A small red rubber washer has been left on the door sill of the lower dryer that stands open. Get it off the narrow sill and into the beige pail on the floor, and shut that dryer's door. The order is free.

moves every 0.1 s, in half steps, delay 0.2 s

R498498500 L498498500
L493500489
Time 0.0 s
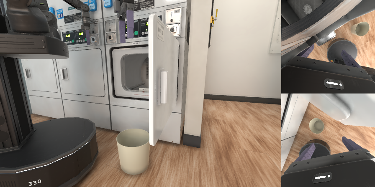C512 R485472402500600500537500407110e417358384 L387451552500600500537500407110e320351512

L484500473
L475498458
L470498449
L474498454
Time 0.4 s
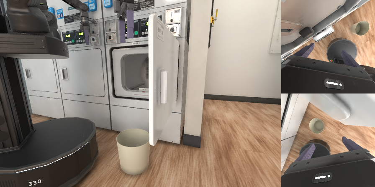C512 R485472402500600500537500407110e417358384 L384451547500600500537500407110e315352509

L481500464
L488500479
hold
hold
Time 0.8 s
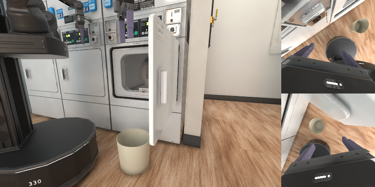C512 R485472402500600500537500407110e417358384 L380451539500600500537500407110e309354504

hold
R500502500 L498502500
R500506500e500506500 L498506500e500506500
R498512500e498514500 L500512500e500514500
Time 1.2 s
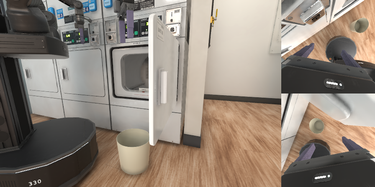C512 R485472402500600500537500407110e417358384 L380451539500600500537500407110e309354504

R498518500e498520500 L500518500e500522500
R498524500e498526500 L498524500e498528500
R500530500e500532500 L498530500e498532500
R500536500e500538500 L498536500e500538500
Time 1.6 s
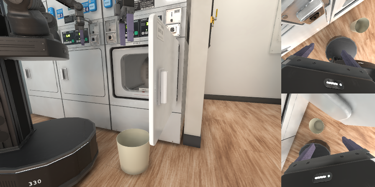C512 R485478402500600500537500407110e417362384 L380456539500600500537500407110e309359504

R500542500e500542500 L500542500e500540500
R498546500e502544500 L500548500e502542500
R498552500e504544500 L498554500e504540502
R498546498e502542500 L498546500e502540500
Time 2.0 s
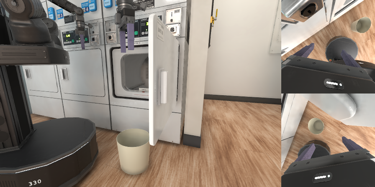C512 R485486402500600500537500407110e417371384 L380465539500600500537500407110e309367504

R498540500e500540500 L500540500e500540500
R500538500e500540500 L500538500e498540500
R500538500e500540500 L498540500e498540500
R498536500e498538500 L498536500e498540498
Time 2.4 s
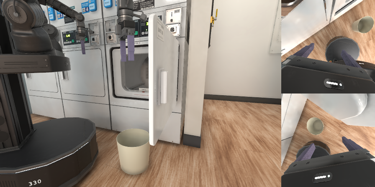C512 R485496402500600500537500407110e418380384 L380475539500600500537500407110e310376505

R498536500e498538500 L498536500e498540500
R500536500e498540500 L500536500e498540500
R500540500e500542500 L500540500e500542500
R498542500e500542500 L500542500e500542500
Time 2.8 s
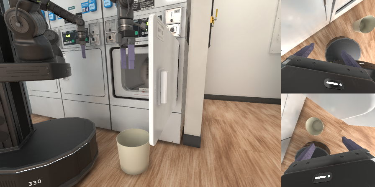C512 R485506402500600500537500407110e417389384 L380485539500600500537500407110e309385505

R498540500e500542500 L498542500e500542500
R500540500e500542500 L498542500e500542500
R500540500e500542500 L498540500e500542498
R498542500e500542500 L500542500e500542500
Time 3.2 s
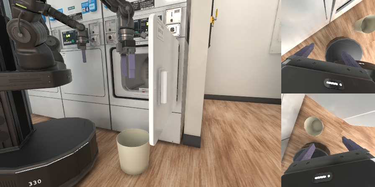C512 R485516402500600500537500407110e417399384 L380495539500600500537500407110e309395505

R498540500e498540500 L500540500e498542500
R500538500e498540500 L498538500e498542500
R500540500e500540500 L498540500e500540500
R498540500e500540500 L500542500e500540500
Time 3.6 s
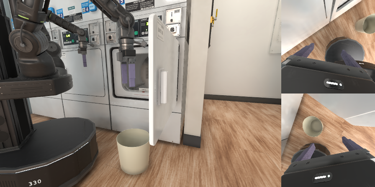C512 R485524402500600500537500407110e417408384 L380502539500600500537500407110e309404505

R498538500e498540498 L500538498e500540500
R500536500e498540498 L498536500e498540498
R500540498e500540500 L498540500e500540500
R498540498e500540500 L500540500e500540500
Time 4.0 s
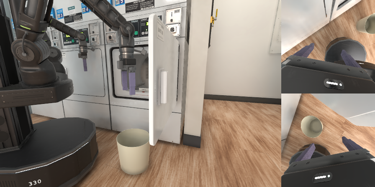C512 R485533403500600500537500407110e417417384 L380511539500600500537500407110e309413505

R498540500e500540500 L500540500e500540500
R500538500e500540500 L498538500e500540500
R500540500e500540500 L498540500e500540500
R500540500e500540500 L500540500e500540500
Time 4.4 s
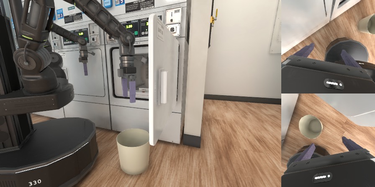C512 R485542402500600500537500407110e417426384 L380520539500600500537500407110e309422505

R498540500e500540500 L500540500e500540500
R500538500e498540500 L500538500e500540500
R500536500e498540500 L498538500e498542498
R500540500e500540500 L498542500e500542500
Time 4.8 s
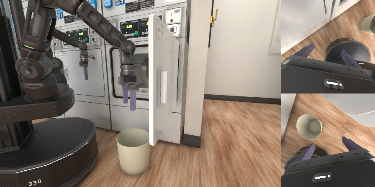C512 R485552402500600500537500407110e418435384 L380531539500600500537500407110e310431505

R498540500e500540500 L500540500e500540500
R498538500e498540500 L500538500e500540500
R500538500e498540500 L498540500e498542500
R500538500e500540500 L500540500e498542500
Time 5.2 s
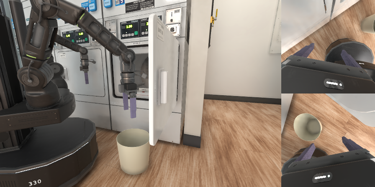C512 R485560402500600500537500407110e417444384 L380538539500600500537500407110e310440505

R500538500e498540500 L500538500e498542500
R500534500e496540500 L500534500e498542498
R498528500e494538497 L500528500e496542496
R498522500e496528498 L498522500e496532498
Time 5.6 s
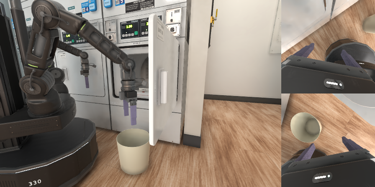C512 R485568402500600500537500407110e417453384 L380547539500600500537500407110e309449504

R500516500e500518500 L498516498e498518500
R500510500e502510500 L500510500e500508500
hold
L498502500
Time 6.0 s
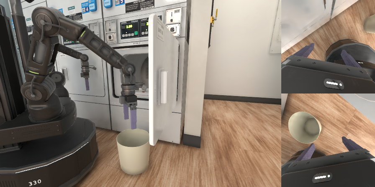C512 R485572402500600500537500407110e416458384 L380551539500600500537500407110e309454504

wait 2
R500498504500500500495 L500500500
R504492526502494496500
R510484553504490494488
R513476577507486493500
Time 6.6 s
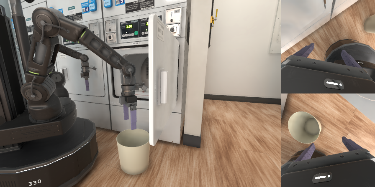C512 R485572403500600500537500407110e416457384 L380551539500600500537500407110e309454504

R514470594509482491481
R516468600511480491500
R517468602511480491492
R517468604511480489500
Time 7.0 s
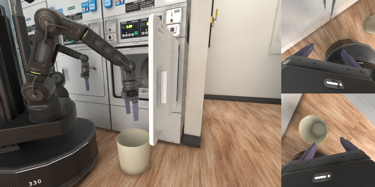C512 R488566421506600506548502412089e417457388 L380551539500600500537500407110e309454504

R515466604511480489492
R515466602511480489500
R517466602511480489493
R515468602511480491500
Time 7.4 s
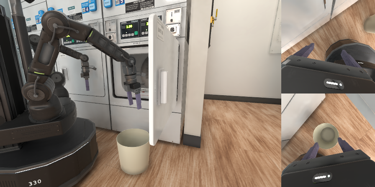C512 R492558447513598516563505422074e419458393 L380551539500600500537500407110e309454504

R515470602511480491494
R515472604511482489500
R515476604509482489495
R515478606509482491500
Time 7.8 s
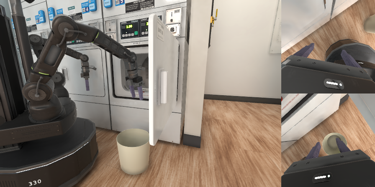C512 R495552467516596524573505432061e424460400 L380551539500600500537500407110e309454504

R515480606511482491496
R515480606511482489500
R517484604509484491497
R515486606509484491500
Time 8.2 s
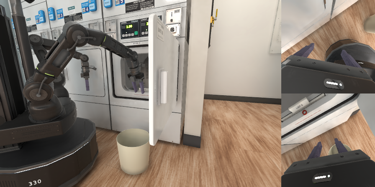C512 R499548491518593533582504443052e430465410 L380551539500600500537500407110e309454504

R515490604509484491500
R514490600509486491500
R512492593509486493497
R512494571507490493500
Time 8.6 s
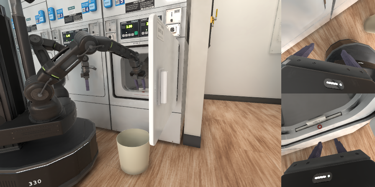C512 R503545517519589542589502455049e435475424 L380551539500600500537500407110e309454504

R508498547504494494500
R504496522
hold
hold
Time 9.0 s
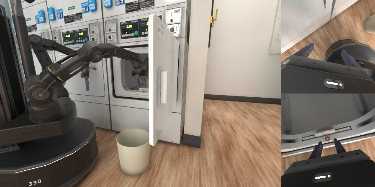C512 R505545528520587545592500460046e437481433 L380551539500600500537500407110e309454504

hold
hold
hold
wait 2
R503510510
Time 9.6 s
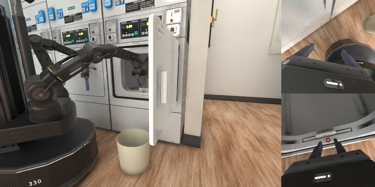C512 R505545528520587546592500460046e437481432 L380551539500600500537500407110e309454504

R508526521502498500500
R510536527
R510534525
R506532519
